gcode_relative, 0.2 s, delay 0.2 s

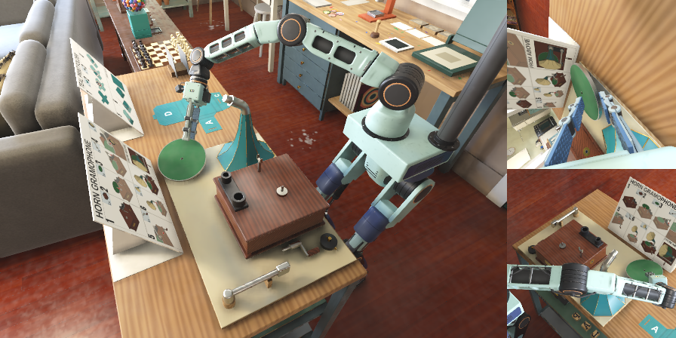R 592 -358 86, 46 54 -71, -45 -54 -71, 37. Base. Camera 767 506 794, -32 -62 -72, -90 44 1

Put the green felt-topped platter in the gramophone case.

G91 G1 X8.7 Y10.0 Z20.6 A0.0 B0.0 C0.0 S36.5
